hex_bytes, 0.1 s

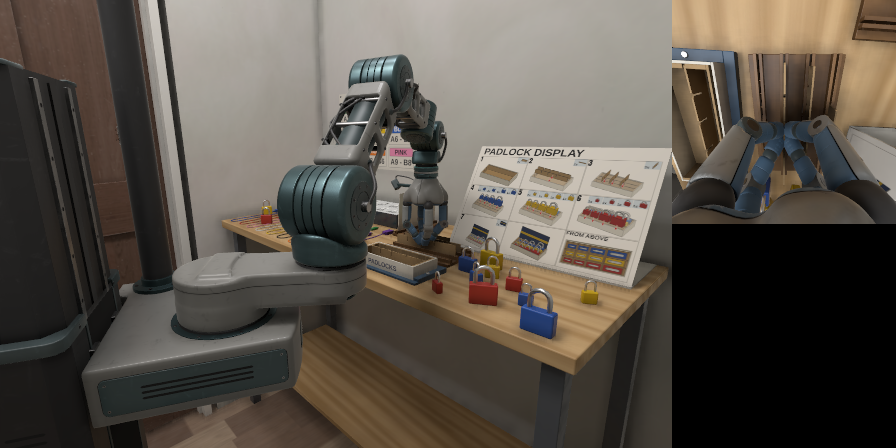R 220 283 953, -1 100 0, 100 1 -5, 1, tips 0 -10 157, 11 0 156, 0 10 157, -10 0 156. Base. Camera 1146, -1 24 97, 100 4 0

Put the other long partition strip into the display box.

7A57A57777F2801808FFF800800800800800800800800800800800800800800800
